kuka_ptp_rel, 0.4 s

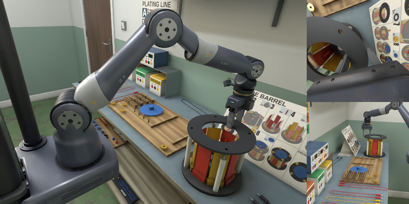R joints 26 52 54 0 74 -117, 584 -255 204, 0 1 -100, 100 1 0, 54. Torso joints 569. Base. Camera -73 -557 605, 56 70 -45, 79 -61 4

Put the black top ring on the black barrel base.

PTP_REL {A1 -0.01, A2 0.25, A3 0.21, A4 0.00, A5 -0.46, A6 0.01}
GRIP(44.5)
